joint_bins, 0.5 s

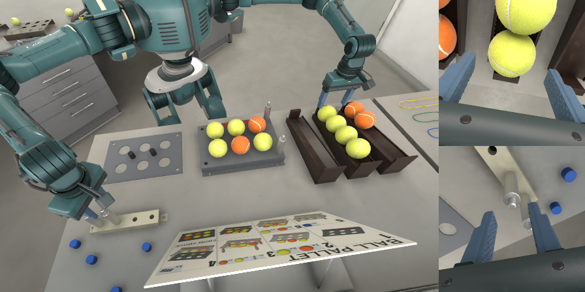R joints 99 71 -106 89 89 -90 -25, 437 -465 145, -11 -10 -99, 68 -73 0, 37. L joints 88 54 -98 81 91 -80 0, 521 349 102, 0 -1 -100, -45 -89 1, 79. Torso joints 398. Base. Camera 791 -307 626, -53 31 -79, 57 82 -6

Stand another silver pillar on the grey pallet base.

124 129 128 127 127 132 126 86 128 128 128 128 128 128 128 184 127 128 128 128
